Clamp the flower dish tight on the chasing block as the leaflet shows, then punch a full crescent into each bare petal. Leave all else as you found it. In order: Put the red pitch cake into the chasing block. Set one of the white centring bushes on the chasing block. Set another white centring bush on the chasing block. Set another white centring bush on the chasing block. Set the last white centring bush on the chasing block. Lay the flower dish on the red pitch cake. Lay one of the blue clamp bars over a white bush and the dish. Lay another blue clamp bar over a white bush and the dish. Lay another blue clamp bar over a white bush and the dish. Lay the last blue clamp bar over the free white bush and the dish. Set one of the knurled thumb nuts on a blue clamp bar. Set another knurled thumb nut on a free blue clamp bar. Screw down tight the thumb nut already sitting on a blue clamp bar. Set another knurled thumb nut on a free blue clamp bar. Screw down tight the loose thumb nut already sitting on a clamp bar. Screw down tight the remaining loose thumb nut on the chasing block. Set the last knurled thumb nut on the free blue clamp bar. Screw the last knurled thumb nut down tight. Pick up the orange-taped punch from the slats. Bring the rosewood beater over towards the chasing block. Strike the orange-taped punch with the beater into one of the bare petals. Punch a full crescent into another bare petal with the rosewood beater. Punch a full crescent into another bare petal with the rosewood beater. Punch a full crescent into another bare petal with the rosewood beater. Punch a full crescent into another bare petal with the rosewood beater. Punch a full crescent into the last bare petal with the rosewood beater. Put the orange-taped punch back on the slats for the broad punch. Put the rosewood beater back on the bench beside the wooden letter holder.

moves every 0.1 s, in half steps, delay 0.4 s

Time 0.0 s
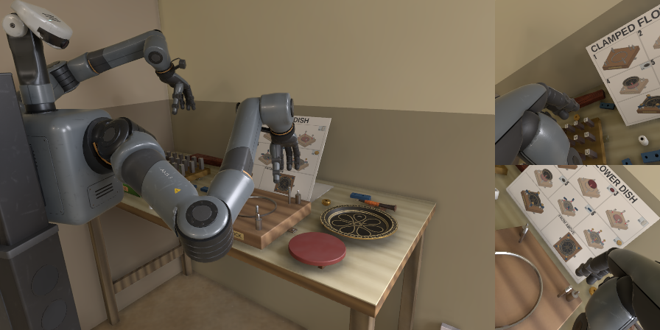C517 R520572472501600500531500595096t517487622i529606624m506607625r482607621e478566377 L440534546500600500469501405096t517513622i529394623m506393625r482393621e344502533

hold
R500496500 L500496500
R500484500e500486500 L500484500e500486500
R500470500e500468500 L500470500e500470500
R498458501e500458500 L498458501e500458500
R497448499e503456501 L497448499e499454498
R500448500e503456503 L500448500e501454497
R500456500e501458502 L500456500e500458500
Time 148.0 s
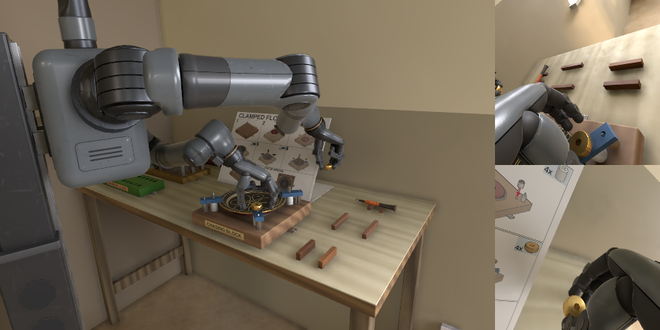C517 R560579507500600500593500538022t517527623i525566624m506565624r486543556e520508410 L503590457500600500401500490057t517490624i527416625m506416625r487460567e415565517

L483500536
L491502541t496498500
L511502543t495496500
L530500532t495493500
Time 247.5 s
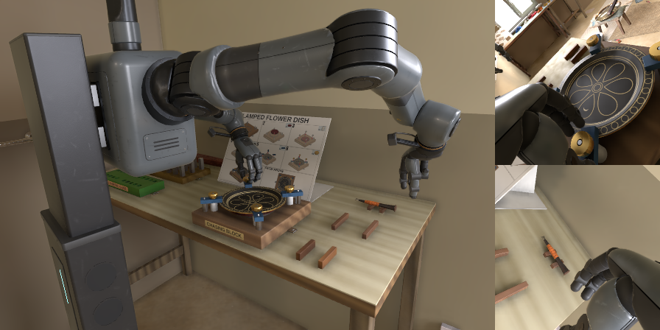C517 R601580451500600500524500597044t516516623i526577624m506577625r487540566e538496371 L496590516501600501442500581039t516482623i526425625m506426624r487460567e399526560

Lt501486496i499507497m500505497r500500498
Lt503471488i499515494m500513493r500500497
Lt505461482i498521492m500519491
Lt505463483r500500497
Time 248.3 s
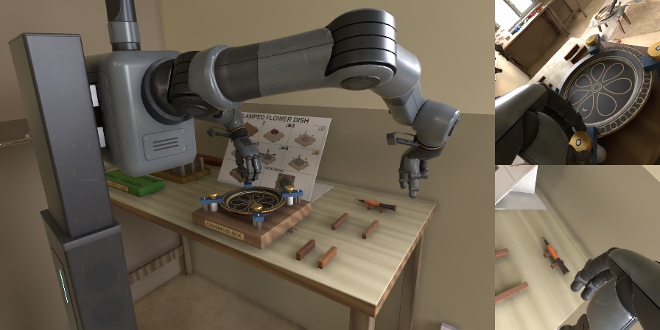C517 R601580451500600500524500597044t516516623i526577624m506577625r487540566e538496371 L496590516501600501442500581020t517472623i525435624m506435624r487460564e399526560

L500500500500504500500m500518491r500499497
L501500502501516502500
L501500502501530502500e530494502
L500500500501538502500t504462482m500519491r500499499
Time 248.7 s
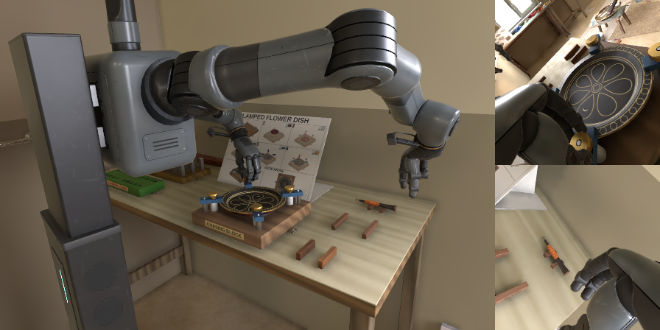C517 R601580451500600500524500597044t516516623i526577624m506577625r487540566e538496371 L496590516501600501442500581020t517472623i525435625m506436624r487460561e399526560

L500500500500538500500
L500500500498528501500
L500500500500518500500
L499500498500514500500
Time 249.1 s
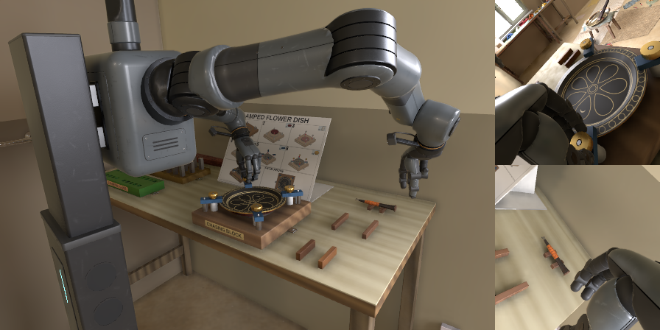C517 R601580451500600500524500597044t516516623i526577624m506577625r487540566e538496371 L496590516500600501451500587020t518472623i525435625m506437624r487459558e402526560

L497500499501514502500
L498500501501514502500
L498500501500514500500
L500500500500498500500t501462482i498523491m500517492r500499499
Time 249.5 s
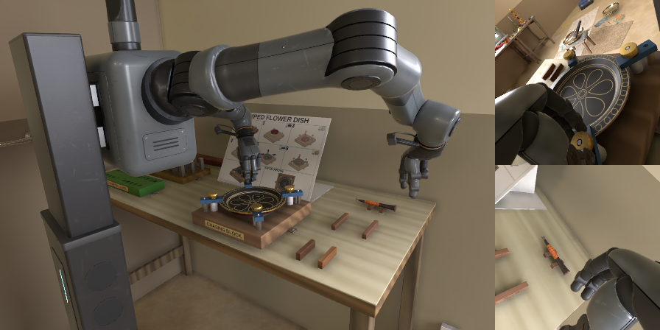C517 R601580451500600500524500597044t516516623i526577624m506577625r487540566e538496371 L496590516500600500470500595020t519472623i525435625m506437624r487458557e407526560

hold
hold
hold
hold
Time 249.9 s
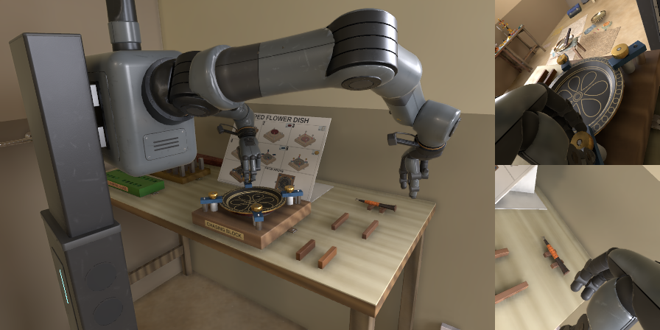C517 R601580451500600500524500597044t516516623i526577624m506577625r487540566e538496371 L496590517500600500479500598019t520472623i525435625m506437624r487458557e409527560

L497500499501516497500
L497500499501530497500t500462482
L497500499500536500500
L497500499500536500500
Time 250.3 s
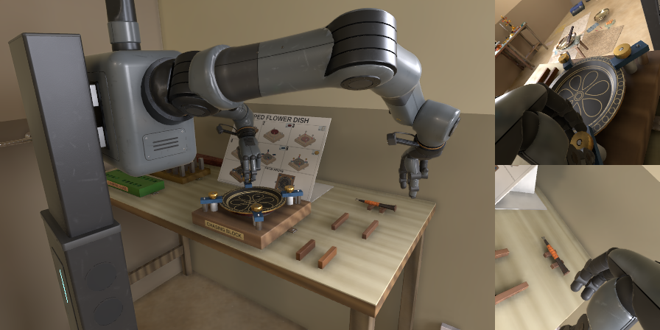C517 R601580451500600500524500597044t516516623i526577624m506577625r487540566e538496371 L496590517500600500476500597020t519472623i525435625m506437624r486457556e409527560

L497500499500536500500
L497500499501538502500
L497500499501538502500
L497500499500536500500
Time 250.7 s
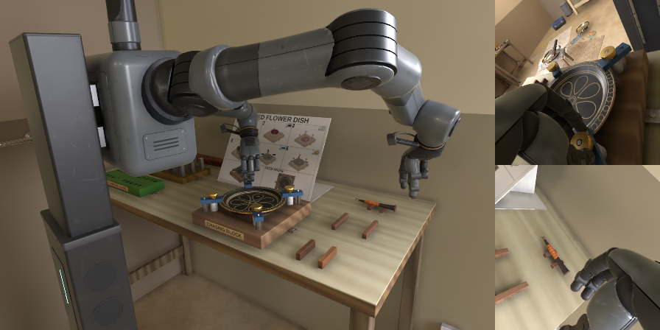C517 R601580451500600500524500597044t516516623i526577624m506577625r487540566e538496371 L496590516501600500495500600020t519472623i525435625m506437624r486457556e412528559

L496500499500528500500
L494500500502518499500
L494500500502514499500
L494500500501514502500
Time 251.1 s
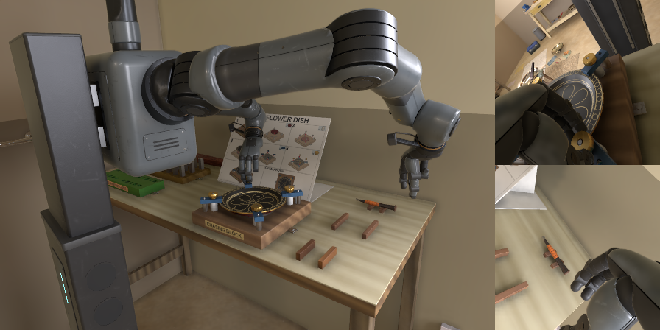C517 R601580451500600500524500597044t516516623i526577624m506577625r487540566e538496371 L496590516501600500521500598019t516472623i525434625m506438624r486457556e419528558

L496500499501514502500e515490499
L496500499500512500500
L496500499500508500500
hold
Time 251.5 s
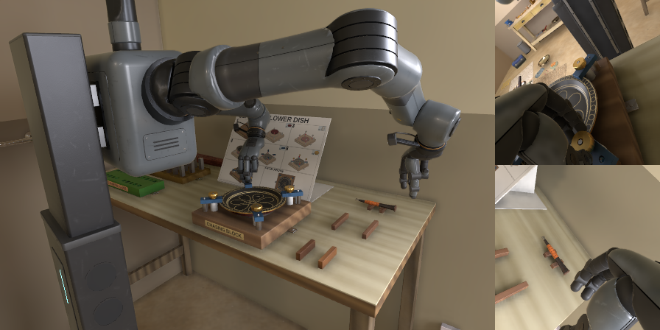C517 R601580451500600500524500597044t516516623i526577624m506577625r487540566e538496371 L496590516501600500533499594019t516472623i525435625m506438624r486457556e422529557

hold
hold
L494500500t500479493i499512496m500508497
L492498501t500499500i500501500m500501500
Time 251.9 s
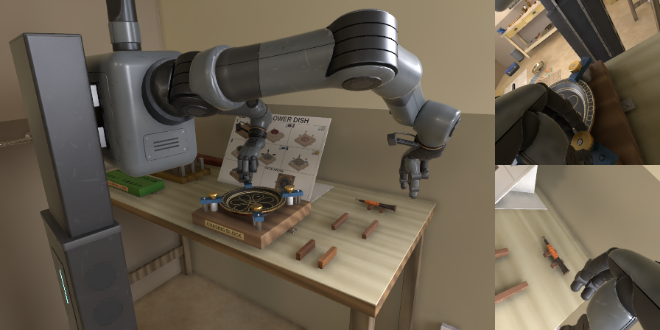C517 R601580451500600500524500597044t516516623i526577624m506577625r487540566e538496371 L496590516501600500539500592019t517472623i525435625m506438624r486457556e424528557

Lt500501500i500499500m500499500
Lt500501500i500498500m500499500
Lt500500499i500497500m500498499
Lt500501499i500497500m500498499
Lt500506500i501493500m500491500r500501504
L498500501502496499500t500510500i501491500m500486500r500503506
